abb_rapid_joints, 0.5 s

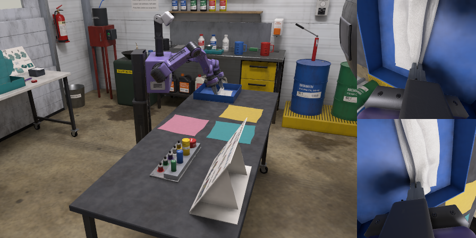R joints 127 -12 47 91 -52 -61 32, 490 54 45, 34 -12 -93, 88 -31 36, 2. L joints 82 59 92 109 -83 -81 -35, 550 223 45, 33 -12 -94, -88 31 -35, 2. Torso joints 673. Base. Camera 305 -2227 817, -5 91 -40, 100 5 -2
T_ROB_R: MoveAbsJ [127.0,-12.0,46.8,91.3,-51.6,-60.9,32.1], vmax, fine, tool0;
T_ROB_R: g_MoveTo 2.3;
T_ROB_L: MoveAbsJ [81.8,59.4,91.7,108.6,-83.3,-81.3,-34.5], vmax, fine, tool0;
T_ROB_L: g_MoveTo 2.3;
Set_torso [672.9];
Set_base [0.0,0.0,0.0];

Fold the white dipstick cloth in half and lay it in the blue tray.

T_ROB_R: MoveAbsJ [125.3,-13.8,47.7,93.7,-58.6,-61.8,40.9], vmax, fine, tool0;
T_ROB_R: g_MoveTo 0.1;
T_ROB_L: MoveAbsJ [78.9,63.9,90.9,113.8,-90.5,-75.1,-34.3], vmax, fine, tool0;
T_ROB_L: g_MoveTo 0.0;
